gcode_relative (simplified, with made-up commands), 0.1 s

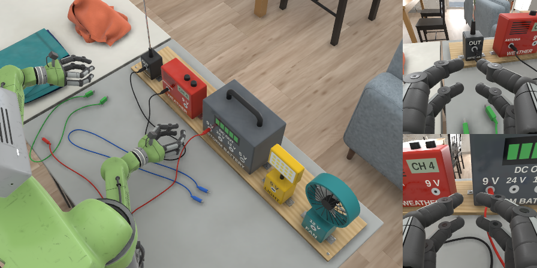R 575 0 92, 96 -20 -21, -21 -98 -5, 15, tips 18 -15 146, 18 15 146, -18 16 147, -18 -16 146. L 603 398 136, 83 -48 -28, -50 -87 0, 15, tips 18 16 147, 18 -16 147, -18 -16 146, -18 16 147. Base. Camera -94 -542 1331, 47 32 -82, 55 -83 0

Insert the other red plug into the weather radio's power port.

T1 G91 G1 X1.2 Y20.3 Z6.0 A0.2 B-1.1 C3.7 S14.6
T2 G91 G1 X0.4 Y0.0 Z-0.3 A0.0 B0.0 C0.0 S15.1
